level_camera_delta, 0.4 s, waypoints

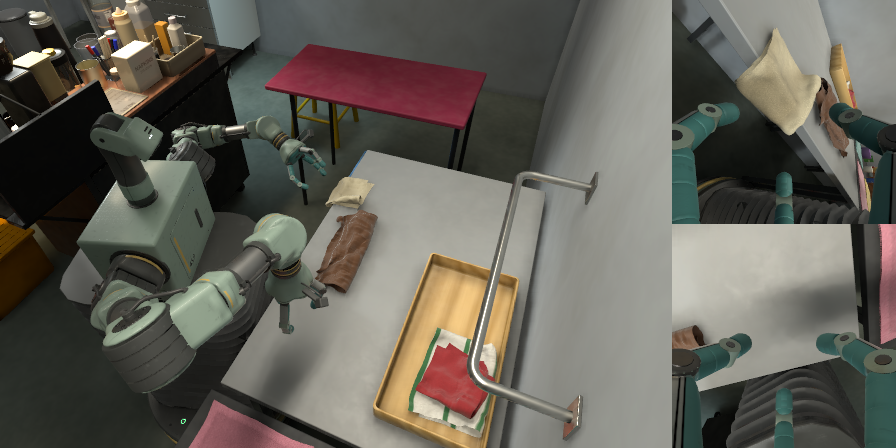R -124 810 506, 0 100 0, -95 0 -33, 69, tips 0 -43 146, 37 21 146, -37 21 147. L -106 952 1120, 71 41 -58, 39 -91 -17, 94, tips 0 55 147, 47 -27 147, -48 -27 147. Base. Camera 1769, -3 73 68, 100 4 0

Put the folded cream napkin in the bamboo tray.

R500500500500500500501t500500500i500500500m500500500 L505539495502500505501t500500500i500500500m500500500 B500500500
